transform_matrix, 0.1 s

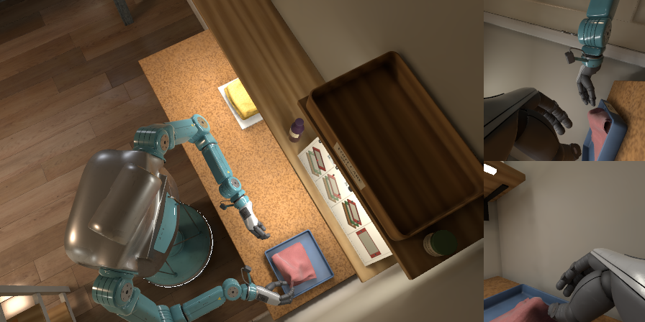R 611 -135 69, 67 48 -56, 73 -57 38, 22, tips 15 29 124, 21 66 125, 4 65 125. L 488 52 102, 71 -26 -65, -29 73 -61, 26, tips 15 -27 124, 21 -67 125, 4 -67 125. Base. Camera 449 -173 1698, -6 30 -95, 98 17 -1
right matrix: 0.135 0.727 0.674 0.611 0.663 -0.572 0.483 -0.135 0.736 0.381 -0.559 0.069; gripper: 0.022; thumb: 0.015 0.029 0.124; index: 0.021 0.066 0.125; middle: 0.004 0.065 0.125
left matrix: -0.640 -0.292 0.710 0.488 -0.627 0.733 -0.264 0.052 -0.443 -0.614 -0.653 0.102; gripper: 0.026; thumb: 0.015 -0.027 0.124; index: 0.021 -0.067 0.125; middle: 0.004 -0.067 0.125
base: 0.000 0.000 0.000

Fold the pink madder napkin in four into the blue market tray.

right matrix: 0.135 0.727 0.674 0.606 0.662 -0.572 0.484 -0.137 0.737 0.381 -0.558 0.081; gripper: 0.023; thumb: 0.015 0.028 0.124; index: 0.021 0.065 0.125; middle: 0.004 0.066 0.125
left matrix: -0.620 -0.351 0.701 0.485 -0.682 0.683 -0.261 0.056 -0.387 -0.640 -0.663 0.107; thumb: 0.015 -0.026 0.124; index: 0.021 -0.068 0.125; middle: 0.004 -0.068 0.125
